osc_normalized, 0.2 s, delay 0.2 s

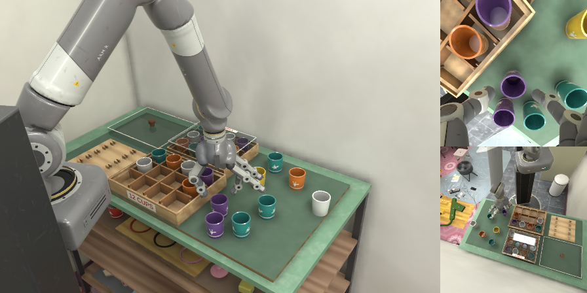R 386 -293 106, 1 -1 -100, 28 -96 1, 64, tips 0 -45 176, 30 125 157, 0 43 178, -30 125 157. Base. Camera -530 -535 835, 83 21 -52, 22 -98 -5

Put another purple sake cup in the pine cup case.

[-0.001, 0.000, -0.025, 0.000, 0.000, 0.000, 0.15, 0.000, 0.000, 0.000, 0.000, 0.000, 0.000, 0.000, 0.000, 0.000, 0.000, 0.000, 0.000, 0.000, 0.000, 0.000]
